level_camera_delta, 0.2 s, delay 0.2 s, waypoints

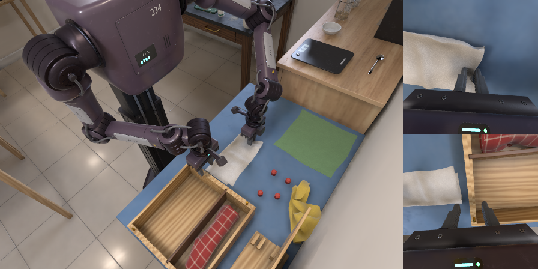R -67 765 416, 0 100 0, -65 0 -76, 44. L 123 887 600, -3 100 -4, 65 5 76, 15. Base. Camera 901, -8 80 59, 99 10 0

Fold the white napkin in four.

R500500499499499500500 L497504497500500500494 B500500500
